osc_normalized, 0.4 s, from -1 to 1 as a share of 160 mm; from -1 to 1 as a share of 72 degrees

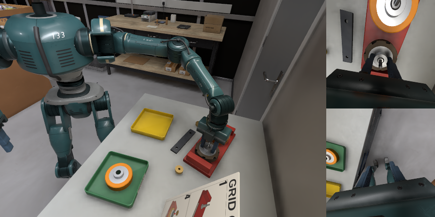R 453 -88 206, 0 -1 -100, 0 -100 1, 51. L 474 566 63, -1 1 -100, 80 60 0, 36. Base. Camera 837 263 583, -76 22 -61, 25 97 4

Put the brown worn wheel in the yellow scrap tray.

[0.000, 0.000, 0.000, 0.000, 0.000, 0.000, 0.08, -0.002, -0.001, 0.125, 0.000, 0.000, 0.000, 1.00, 0.000, 0.000, 0.000]
